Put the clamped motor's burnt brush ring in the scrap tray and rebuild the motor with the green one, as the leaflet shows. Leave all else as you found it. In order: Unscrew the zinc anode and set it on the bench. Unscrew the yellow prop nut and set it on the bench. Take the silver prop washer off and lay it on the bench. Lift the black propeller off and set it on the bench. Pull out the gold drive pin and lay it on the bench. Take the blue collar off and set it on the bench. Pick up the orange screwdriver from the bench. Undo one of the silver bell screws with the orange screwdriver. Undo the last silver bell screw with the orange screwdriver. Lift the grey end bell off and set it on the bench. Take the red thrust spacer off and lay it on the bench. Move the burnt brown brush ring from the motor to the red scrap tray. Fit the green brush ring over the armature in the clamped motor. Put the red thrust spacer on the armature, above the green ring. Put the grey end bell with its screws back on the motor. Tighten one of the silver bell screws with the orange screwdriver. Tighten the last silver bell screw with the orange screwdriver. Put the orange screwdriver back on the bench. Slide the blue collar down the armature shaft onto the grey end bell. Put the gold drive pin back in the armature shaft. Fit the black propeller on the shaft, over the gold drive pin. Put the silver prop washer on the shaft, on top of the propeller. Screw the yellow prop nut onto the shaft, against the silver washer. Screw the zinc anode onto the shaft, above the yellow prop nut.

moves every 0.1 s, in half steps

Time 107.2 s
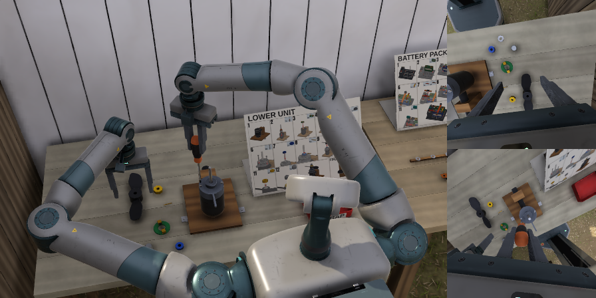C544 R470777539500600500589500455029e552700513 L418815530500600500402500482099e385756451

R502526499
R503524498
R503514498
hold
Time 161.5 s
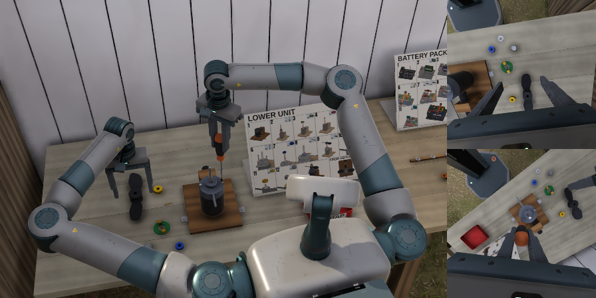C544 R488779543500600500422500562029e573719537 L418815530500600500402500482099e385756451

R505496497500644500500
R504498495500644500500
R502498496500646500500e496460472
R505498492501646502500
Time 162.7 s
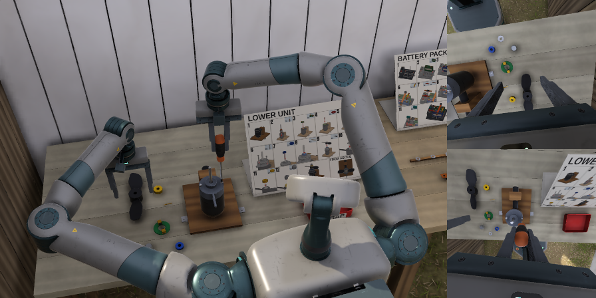C544 R488779541500600500600500496029e570697519 L418815530500600500402500482099e385756451

R501496502500638500500
R501496502500598500500
R502498499500554500500
hold
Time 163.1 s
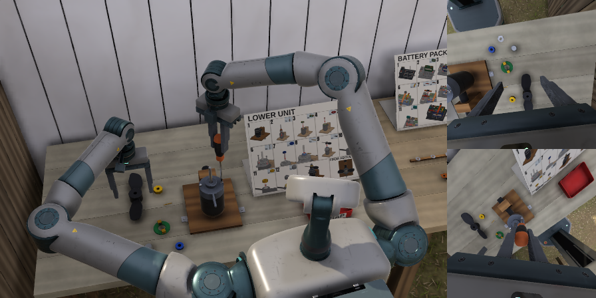C544 R487779542500600500580500440029e566692512 L417815529500600500402500482099e385756451

hold
hold
hold
R503504498500508500500
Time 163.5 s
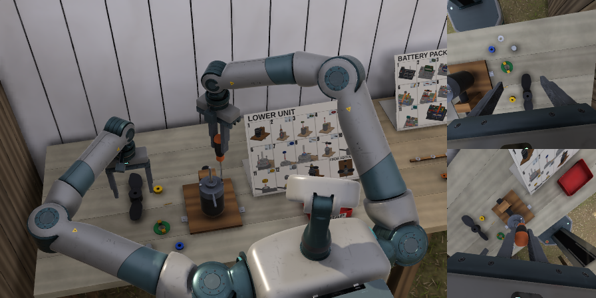C544 R487779542500600500577500436029e566692512 L418815530500600500402500482099e385756451

R503512498500514500500e493510507
R503512498500514500500e494510509
hold
R503504498
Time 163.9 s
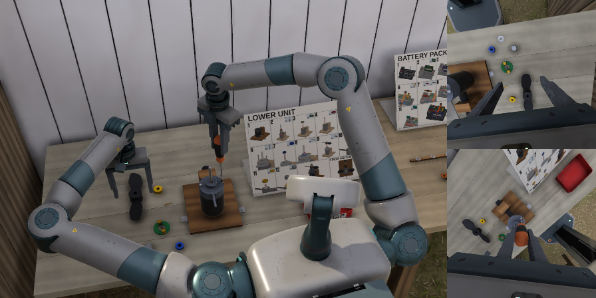C544 R487780542500600500573500431029e566692512 L418815529500600500402500482099e385756451

hold
hold
R503504498500454500500
R505504497500406500500
R505504497500368500500
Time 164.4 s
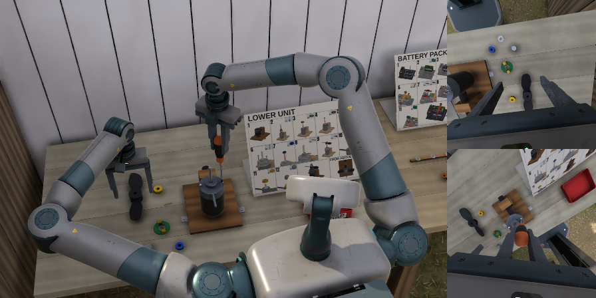C544 R487780541500600501590500456029e567694515 L417815529500600500402500482099e385756451

R507504496500358500500
R507504500498356501500
R507504500498354501500e515552552
R508504502498354501500
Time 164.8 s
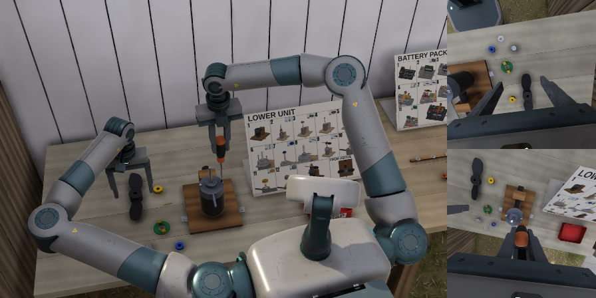C544 R488780542500600500593500536029e571701523 L418815530500600500402500482099e385756451

R506504498500354500500
R504504500500354500500
R506504501500354500500
R506504501500354500500e500552538
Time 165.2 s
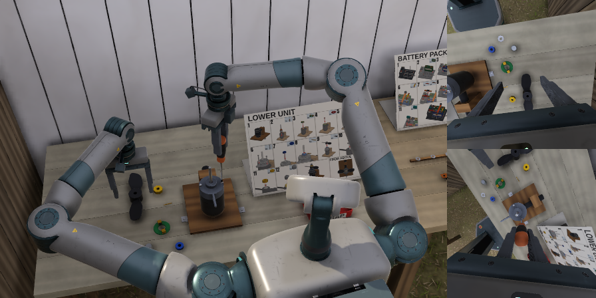C544 R488780542500600500536500593029e573708530 L418815530500600500402500482099e385756451

R504504500500354500500
R503506501500354500500
R503506501500354500500
R501506502499354498500e493550526
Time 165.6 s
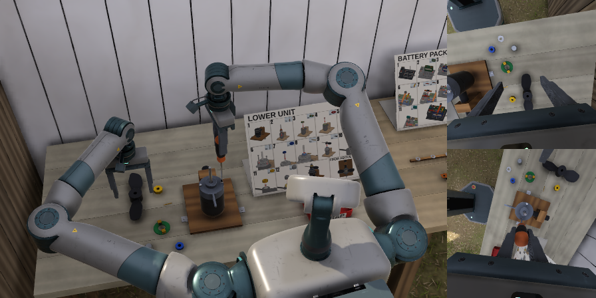C544 R488780542500600501455499589029e574716535 L418815529500600500402500482099e385756451

R501506502499354498500
R503506501500354500500
R502506499500354500500
R502506499500354500500e490542518
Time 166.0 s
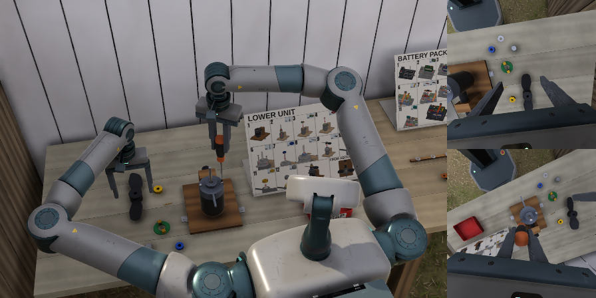C544 R488780542500600501404499527029e573722539 L418815529500600500402500482099e385756451

R502506499500354500500
R497506499499352498500
R497504499499364498500
R499496498499416498500
